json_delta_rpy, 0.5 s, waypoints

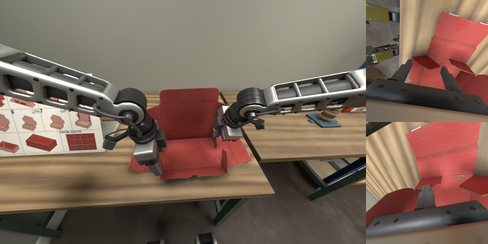R 436 -180 65, 36 13 -93, -93 6 -35, 0. L 340 45 77, 0 -14 -99, 100 -3 0, 73. Base. Head -6 42. Camera 122 -9 427, 74 -8 -67, -11 -99 0

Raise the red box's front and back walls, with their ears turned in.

{"right": {"position": {"x": 1.2, "y": -1.6, "z": -8.0}, "rotation": {"roll": -0.3, "pitch": 0.6, "yaw": -0.1}}, "left": {"position": {"x": 31.8, "y": -1.0, "z": -3.9}, "rotation": {"roll": -4.5, "pitch": 0.4, "yaw": 0.0}, "grip": 0.57}, "head": {"pan": 0.1, "tilt": 0.0}}
